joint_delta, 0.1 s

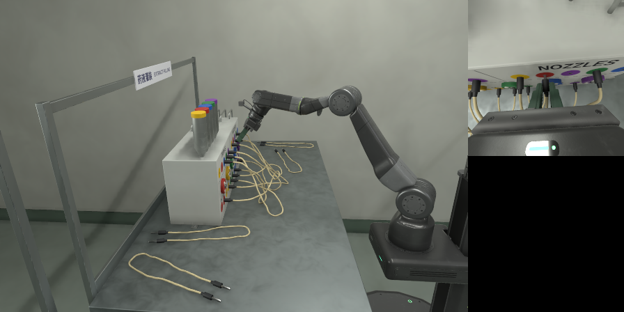R joints 27 47 38 17 65 -30, 732 -345 217, 58 1 -82, 0 -100 -1, 13. Torso joints 341. Base. Camera 547 1106 686, 14 -92 -36, -99 -13 -5

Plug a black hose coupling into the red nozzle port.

R493522468503483504487 B500500500
